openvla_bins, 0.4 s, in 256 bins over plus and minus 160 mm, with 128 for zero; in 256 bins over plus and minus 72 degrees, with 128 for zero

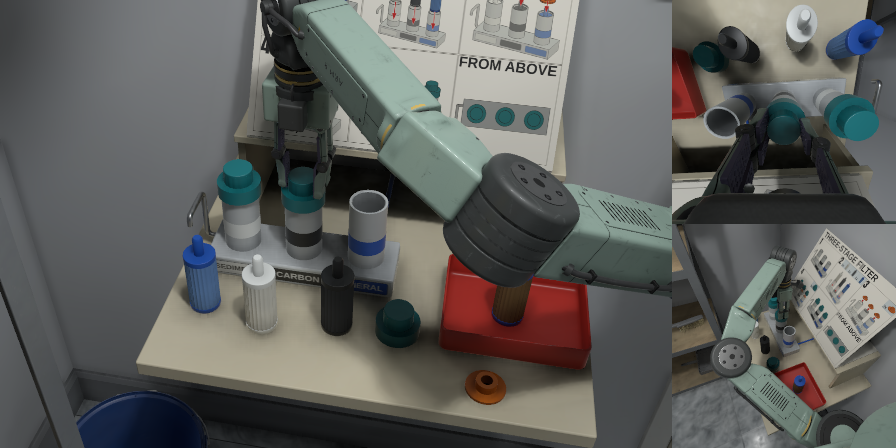R -44 -65 1040, -1 76 65, -97 -17 18, 38. Base. Camera 791, 1 -76 -65

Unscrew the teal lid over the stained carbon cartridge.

128 128 127 129 63 73 61 128 128 128
